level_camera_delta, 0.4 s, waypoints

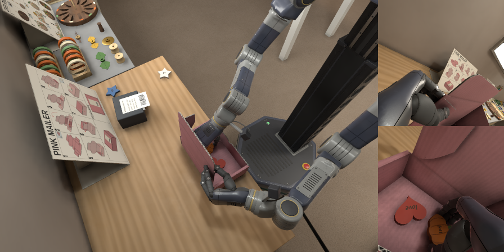R 31 813 349, 0 100 0, -86 0 -51, 59, tips 15 9 125, 21 84 126, 4 82 125, -12 79 122, -27 79 109. L 23 649 211, -47 17 86, 88 0 48, 3, tips 14 -29 124, 21 -47 125, 4 -47 125, -12 -47 121, -28 -49 109. Base. Camera 832, -4 87 48, 100 5 0

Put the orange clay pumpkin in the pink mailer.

R508435504498500504513t500493500i500507500m500509500r500512500l500510500 L500501500500500500498t497486496i499505499m501508495r500501499l500500500
